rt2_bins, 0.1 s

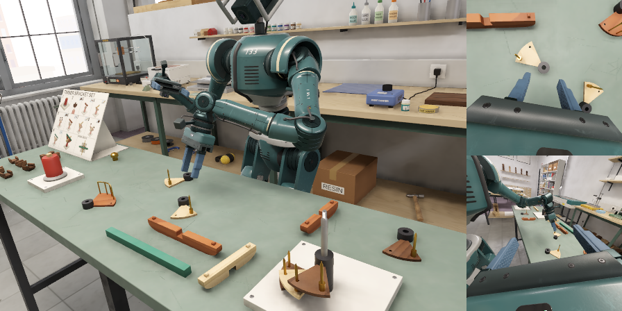R 325 -194 275, 17 98 -7, 92 -13 36, 110. L 485 197 101, 41 -1 -91, -2 -100 1, 54. Base. Camera 901 1071 498, -51 -78 -35, -82 57 -8

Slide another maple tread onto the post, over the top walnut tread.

0 128 128 128 128 128 128 0 130 128 124 128 128 128 130 128 128 128
